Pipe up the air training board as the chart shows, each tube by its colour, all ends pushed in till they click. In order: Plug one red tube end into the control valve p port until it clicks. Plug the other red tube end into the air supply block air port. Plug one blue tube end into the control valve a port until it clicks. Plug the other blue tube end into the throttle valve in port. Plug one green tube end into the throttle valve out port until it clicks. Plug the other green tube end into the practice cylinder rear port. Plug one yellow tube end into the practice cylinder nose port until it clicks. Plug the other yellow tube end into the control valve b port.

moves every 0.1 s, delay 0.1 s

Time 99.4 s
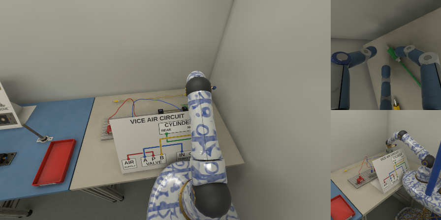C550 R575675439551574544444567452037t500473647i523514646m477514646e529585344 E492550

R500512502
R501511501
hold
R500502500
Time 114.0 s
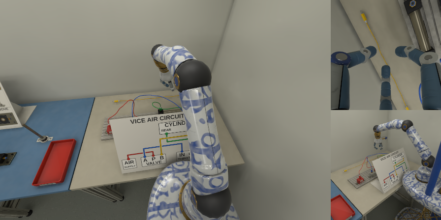C550 R514639415531591527431541440038t500473646i523514646m477513647e517557324 E492550

R528544537514499485500
R525543533513499487500
R523540528511500489500
R518536521508500492500
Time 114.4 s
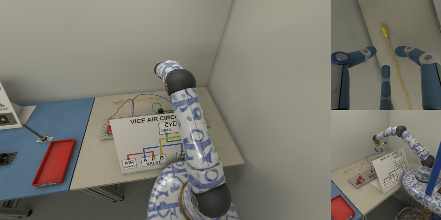C550 R526656430547578541441563449038t500473646i523514646m477513647e511571333 E492550

R513529515505499494500
R507517508503499497500
hold
hold
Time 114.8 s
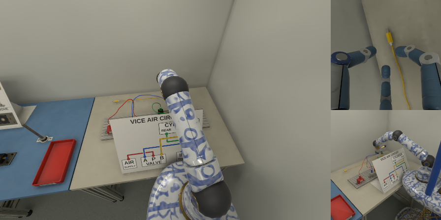C550 R529664434551574544445568451038t500473646i523514646m477513647e509577336 E492550

hold
hold
hold
hold
R507506505
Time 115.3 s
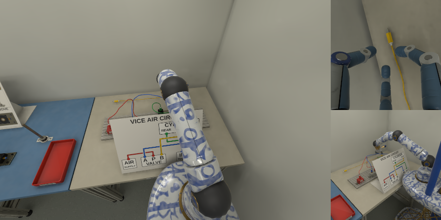C550 R529664434551574545445568451038t500473646i523514646m477513647e508577336 E492550

R515513511
R520517515501499500500
R520518514
R517518512500499500500
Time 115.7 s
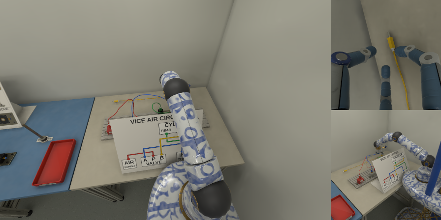C550 R535669438551573545445568451038t500473646i523514646m477513647e511582340 E492550

R513518510500499500500
R508517506
R505513503
R502507501
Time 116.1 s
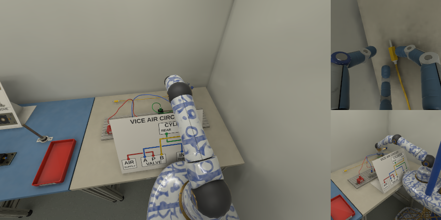C550 R541677443550573545446568451038t500473646i523514646m477513647e515591344 E492550

R500502500
hold
hold
R500502500t500503500i499499500m502499500
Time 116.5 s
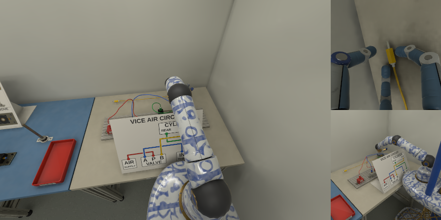C550 R541679443550573546446568451038t500473646i523514646m477513647e515591344 E492550

R500503501t500505500i497498500m504498500
R500504501
R501504500t500505500i497498500m504498500
Rt500505500i497498500m504498500
